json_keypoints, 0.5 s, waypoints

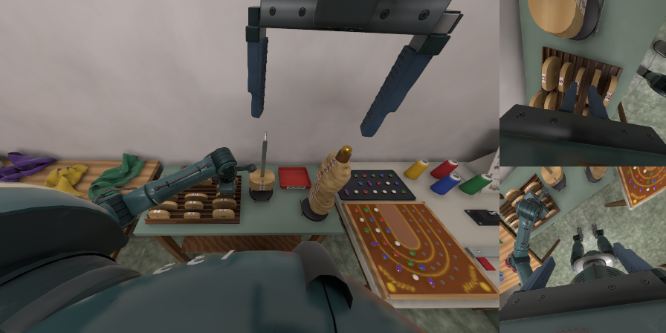R 288 15 1340, 0 0 -100, 0 -100 0, 110. L 453 221 900, 23 9 -97, -92 -31 -25, 22. Base. Head 18 46. Camera 106 26 1432, 66 22 -72, 32 -95 0
{"right": {"points": [287.9, 15.4, 1460.2, 287.9, 80.5, 1340.2, 287.9, -49.5, 1340.2]}, "left": {"points": [425.4, 210.8, 1015.8, 434.3, 214.6, 894.4, 472.5, 227.4, 904.7]}, "base": [0.0, 0.0, 0.000], "head": [0.321, 0.805]}

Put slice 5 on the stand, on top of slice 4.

{"right": {"points": [288.1, 15.5, 1460.3, 288.1, 80.6, 1340.3, 288.1, -49.4, 1340.3]}, "left": {"points": [435.0, 228.7, 984.4, 416.5, 223.4, 864.1, 455.4, 236.3, 864.6]}}
